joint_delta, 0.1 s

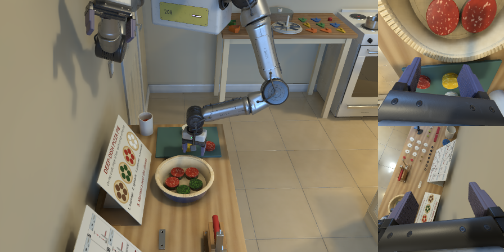R joints 63 -11 -21 95 16 -110 -18, 609 22 727, 64 32 -70, 70 -63 35, 94. L joints 17 32 -74 99 26 -74 75, 275 132 100, 0 0 -100, 14 -99 0, 69. Torso joints 748. Base. Camera 1296 525 1044, -74 -30 -60, -39 92 1

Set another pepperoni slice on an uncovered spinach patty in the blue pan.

L447515521536460492590500 B500500500
